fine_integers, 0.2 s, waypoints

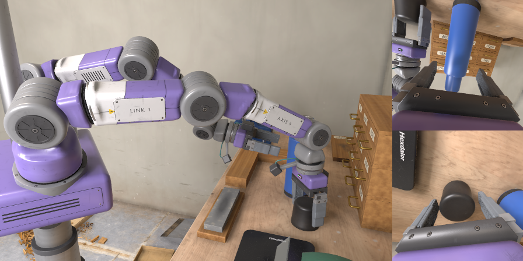R 632 -318 40, 7 -1 -100, 24 97 0, 94. L 653 -141 164, 77 -60 -20, 62 79 0, 94. Camera 57 -859 530, 39 86 -33, 91 -42 -1
63154,-31797,3989,3654,30512,-82,9400,65264,-14078,16357,5880,17033,-4755,9400

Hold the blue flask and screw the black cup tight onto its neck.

63242,-31842,3089,3655,30498,-90,9400,65274,-14083,16349,5881,17031,-4755,9400
